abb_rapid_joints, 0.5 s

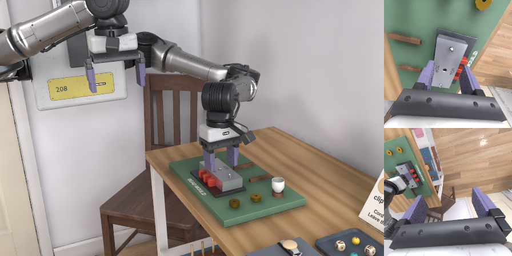R joints 100 2 -72 59 -90 111 -121, 591 25 324, 0 0 -100, 0 -100 0, 94. L joints 70 42 -66 89 75 -99 47, 582 270 82, 0 0 -100, 9 -100 0, 55. Torso joints 324. Camera 1488 -138 527, -89 33 -33, 36 93 -5
T_ROB_R: MoveAbsJ [100.5,2.2,-71.9,59.3,-90.2,111.2,-121.3], vmax, fine, tool0;
T_ROB_R: g_MoveTo 94.0;
T_ROB_L: MoveAbsJ [69.9,42.1,-66.3,88.6,74.9,-99.2,47.2], vmax, fine, tool0;
T_ROB_L: g_MoveTo 54.5;
Set_torso [323.6];

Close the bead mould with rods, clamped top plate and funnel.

T_ROB_L: MoveAbsJ [74.1,29.6,-65.6,64.8,70.1,-98.3,67.8], vmax, fine, tool0;
T_ROB_L: g_MoveTo 37.8;
